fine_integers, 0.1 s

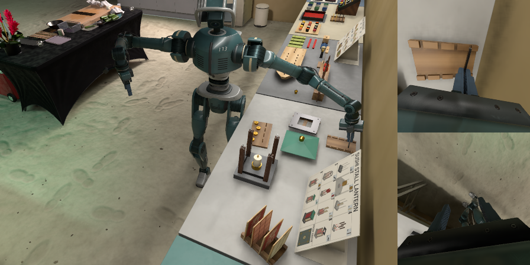R 400 -388 324, -1 0 -100, -70 -71 0, 66. L 138 806 59, 5 24 -97, 20 95 25, 4. Base. Camera 1415 414 1086, -70 -28 -66, -34 94 -4
40045,-38772,32433,-29066,11870,101,6610,13831,80581,5945,3167,30758,3862,373,0,0,0

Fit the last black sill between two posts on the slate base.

40063,-38761,32432,-29068,11868,102,6610,15102,77054,8264,7475,29855,3710,0,17,-5,2
